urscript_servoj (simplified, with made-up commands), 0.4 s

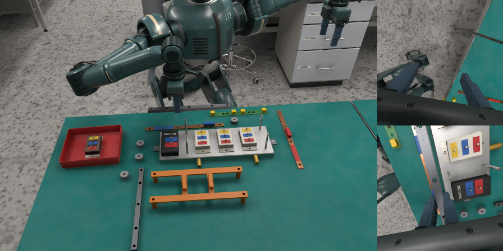R joints 90 69 -66 128 -75 109 -1, 328 -270 118, -1 0 -100, 89 -45 -1, 13. L joints 131 71 -100 109 114 -111 110, 362 339 207, 0 -3 -100, 92 -38 1, 80. Torso joints 244. Base. Camera 1084 -616 780, -66 34 -67, 49 87 -4
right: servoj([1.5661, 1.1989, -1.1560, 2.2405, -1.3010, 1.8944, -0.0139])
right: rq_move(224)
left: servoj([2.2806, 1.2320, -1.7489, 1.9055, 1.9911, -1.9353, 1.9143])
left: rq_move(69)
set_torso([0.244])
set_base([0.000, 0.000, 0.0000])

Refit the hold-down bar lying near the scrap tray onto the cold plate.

right: servoj([1.7070, 0.8945, -1.3426, 2.0189, -1.3390, 1.8270, 0.0630])
right: rq_move(241)
left: servoj([2.2801, 1.2327, -1.7489, 1.9070, 1.9916, -1.9344, 1.9153])
set_base([0.000, 0.000, 0.0003])
